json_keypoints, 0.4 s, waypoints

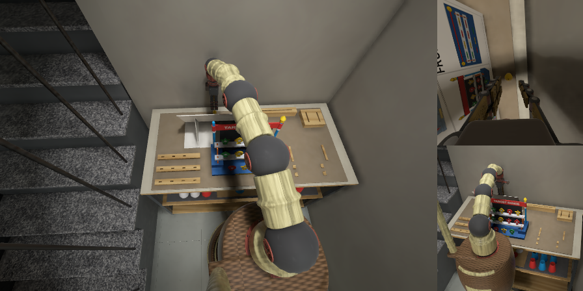R 844 98 106, 0 -1 -100, 99 -15 0, 42. Base. Camera 48 184 1035, 47 -7 -88, -14 -99 0
{"arm": {"points": [844.4, 98.8, 226.0, 813.4, 102.6, 106.0, 875.0, 93.4, 106.0]}, "base": [0.0, 0.0, 0.000]}

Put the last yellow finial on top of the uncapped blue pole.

{"arm": {"points": [838.5, 97.3, 178.3, 807.4, 101.5, 58.4, 869.1, 92.3, 58.3]}, "base": [0.0, 0.1, 0.000]}
